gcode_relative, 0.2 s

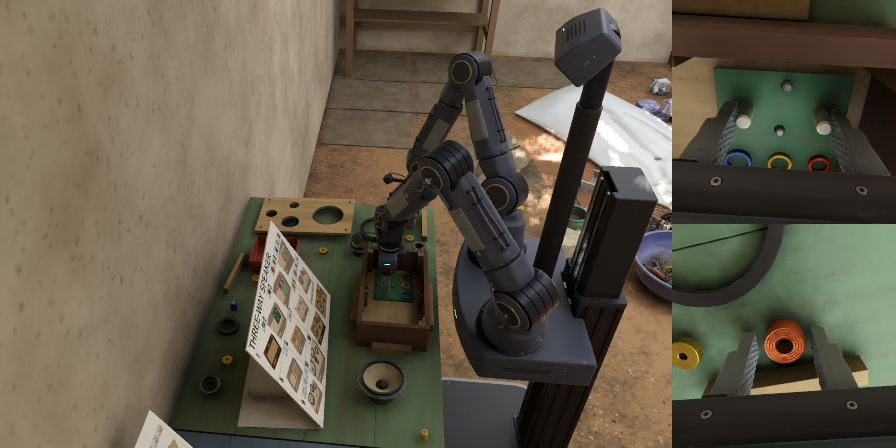R 288 -370 17, 0 0 -100, -12 -99 0, 43. L 360 -70 36, 0 0 -100, -3 -100 0, 73. Base. Camera 386 1191 1209, 7 -79 -61, -100 -10 1

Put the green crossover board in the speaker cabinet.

T1 G91 G1 X-0.6 Y-0.2 Z-0.1 A0.0 B0.0 C0.0 S2.5
T2 G91 G1 X0.0 Y0.0 Z0.0 A0.0 B0.0 C0.0 S87.9
